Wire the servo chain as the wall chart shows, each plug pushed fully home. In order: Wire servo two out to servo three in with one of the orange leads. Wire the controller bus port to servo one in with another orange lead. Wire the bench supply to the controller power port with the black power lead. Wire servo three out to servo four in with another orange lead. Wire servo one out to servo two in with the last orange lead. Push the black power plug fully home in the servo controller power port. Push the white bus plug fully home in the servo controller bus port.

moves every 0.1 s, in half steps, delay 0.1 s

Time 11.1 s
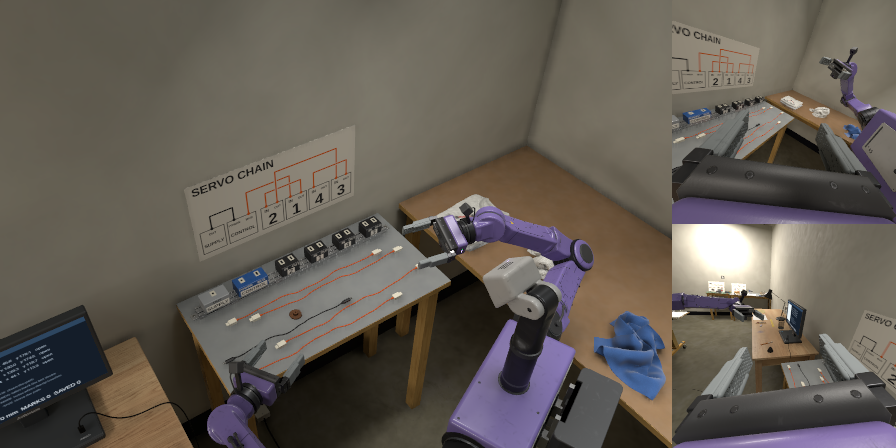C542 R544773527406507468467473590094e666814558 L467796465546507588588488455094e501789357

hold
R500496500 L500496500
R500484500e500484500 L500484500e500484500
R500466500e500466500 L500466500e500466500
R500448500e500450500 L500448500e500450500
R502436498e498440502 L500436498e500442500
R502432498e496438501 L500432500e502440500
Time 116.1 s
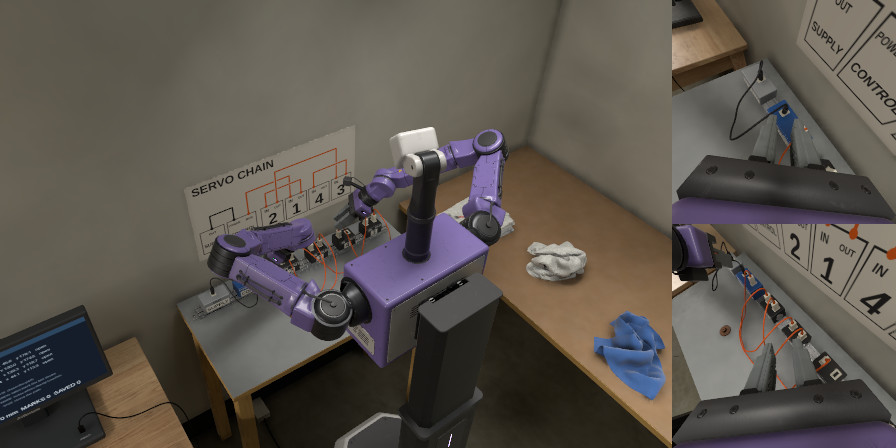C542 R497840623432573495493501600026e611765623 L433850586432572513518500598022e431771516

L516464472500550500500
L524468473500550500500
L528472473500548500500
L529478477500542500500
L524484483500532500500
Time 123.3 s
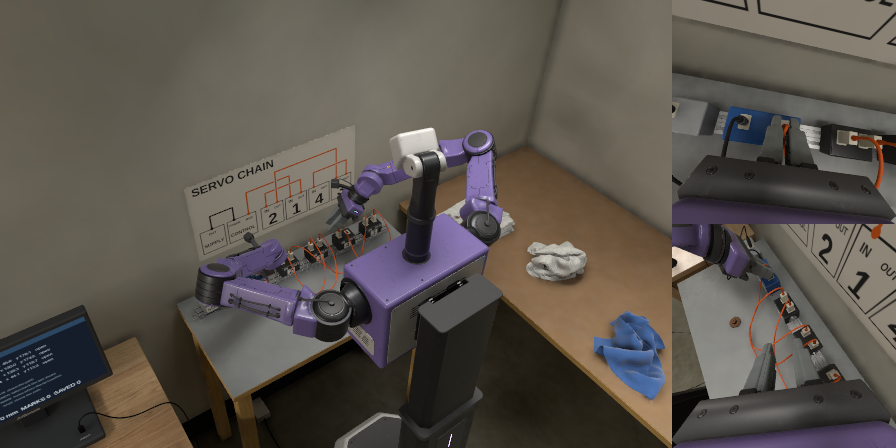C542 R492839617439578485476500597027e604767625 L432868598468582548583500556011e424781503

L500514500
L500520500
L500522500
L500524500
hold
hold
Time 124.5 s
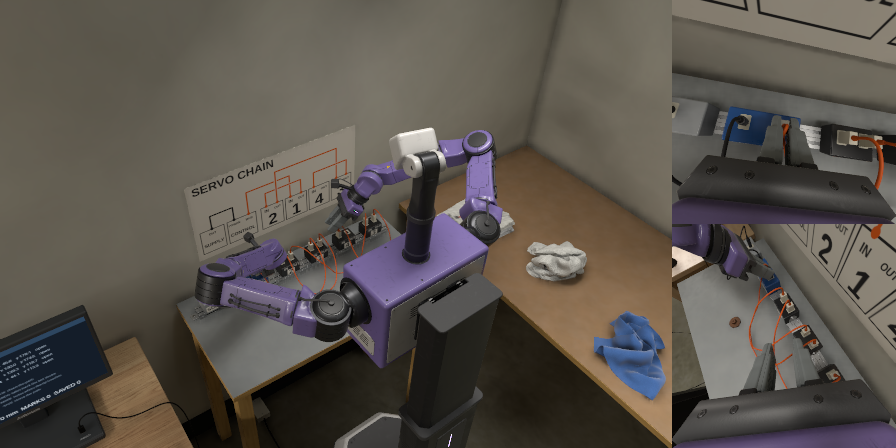C542 R492839617439578485477500597027e604767625 L432868598468582548583500555011e424781503

L502500498498500500513
L505494495
L505482491
L513466479
L518450470
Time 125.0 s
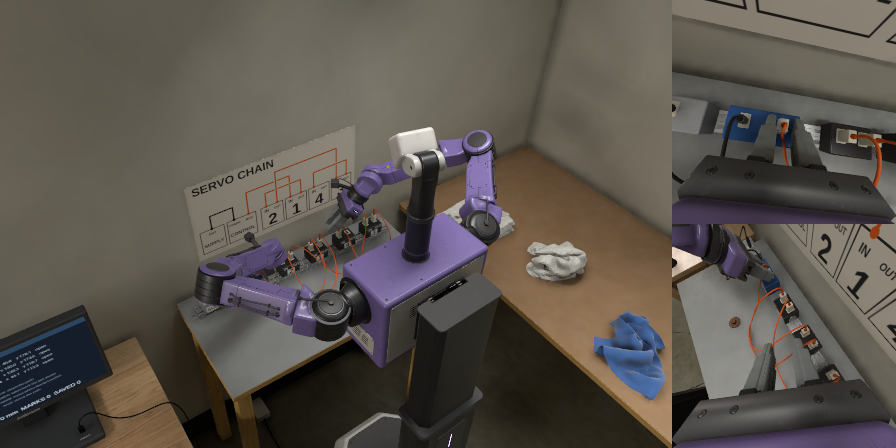C542 R491839618439578485477501597027e604767625 L432867597468582548583500555024e424780503

L528430457
L531416447500502500500
L538408436500514500500
L541410433500526500500
L536424438500530500500
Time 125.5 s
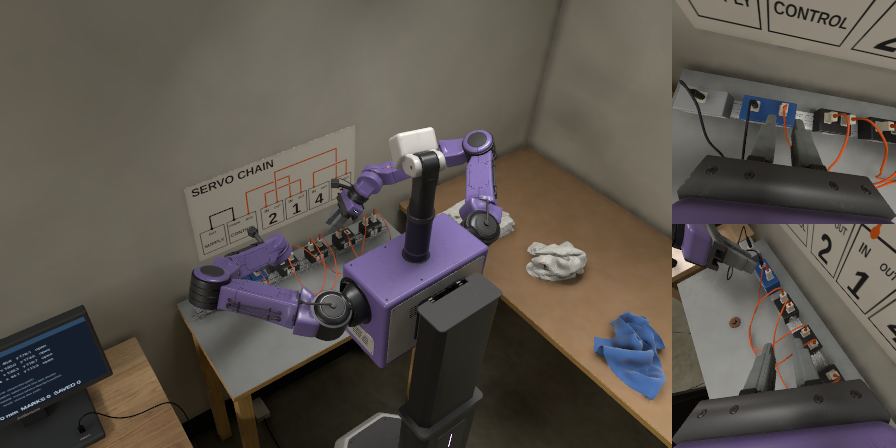C542 R491839618439578485476501597027e604767625 L438853588469582548584500554024e422773492

L529444447500528500500
L521466464498520500500
L513480477498514500500
L507490489
L503494492
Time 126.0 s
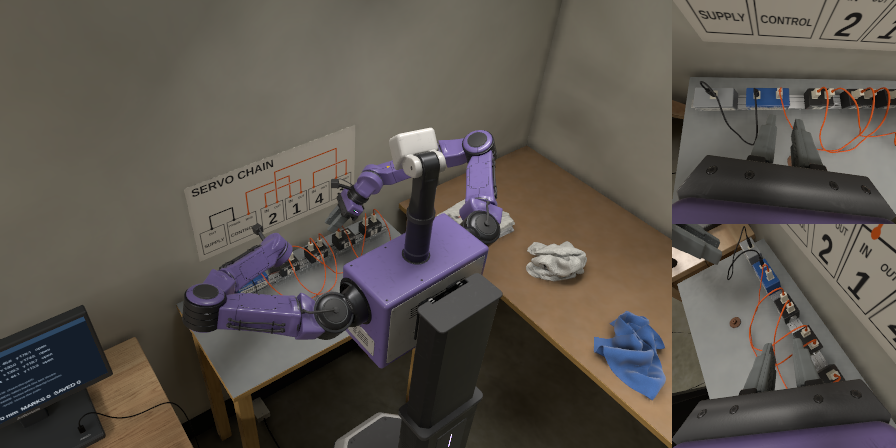C542 R492839618439578485476501597027e604767625 L444841578478582553593500538024e423771475

hold
hold
hold
hold
hold
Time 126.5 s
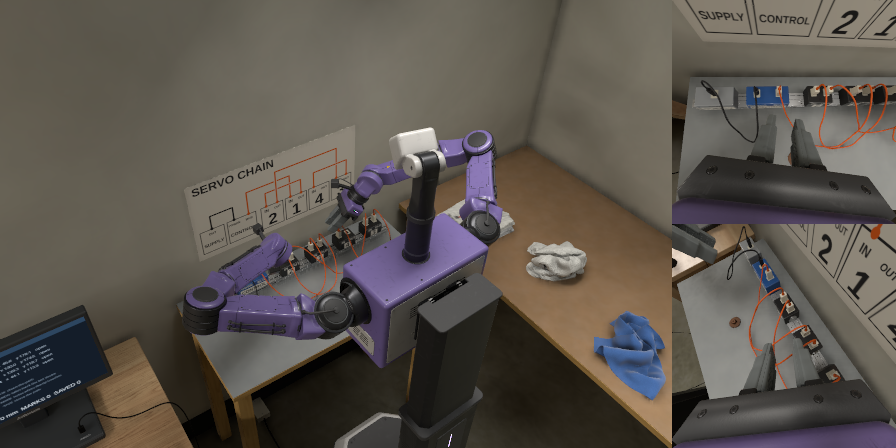C542 R492839618439578485477501597027e604767625 L444841577478582553593500537024e423771475

hold
hold
hold
hold
hold
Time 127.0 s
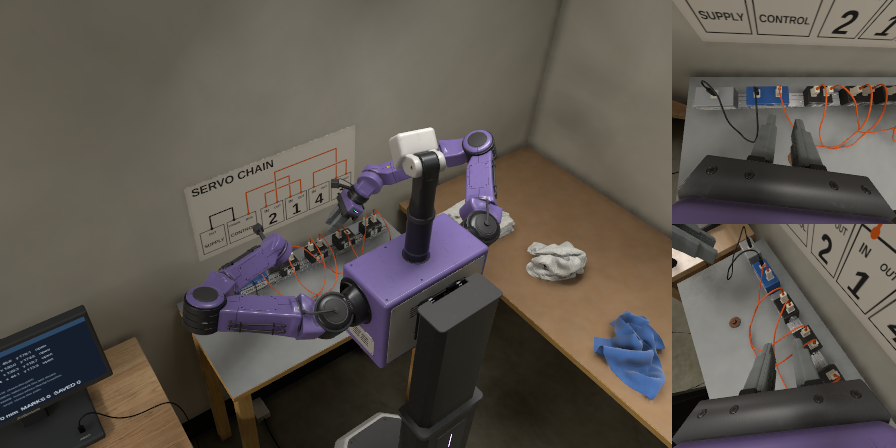C542 R492839618439578485476501597027e604767625 L444841577478582553593500537024e423771475

done
